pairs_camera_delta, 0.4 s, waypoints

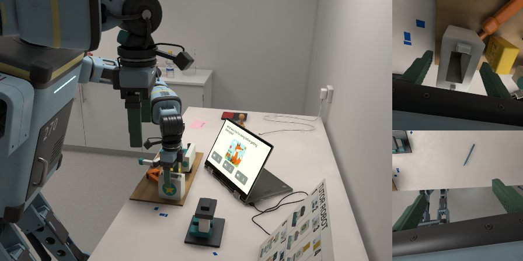R -103 -6 699, -1 92 39, -2 39 -92, 110. L -87 173 1335, -1 92 39, 27 -37 89, 80. Base. Camera 757, 1 -92 -39

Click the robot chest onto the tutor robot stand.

R: position x=+0 y=+0 z=+0 | L: position x=-1 y=+12 z=+5 rotation rx=+0.0 ry=+0.0 rz=+0.1 grip=-40 | base forward=+0 left=+0 turn_left=+0.0
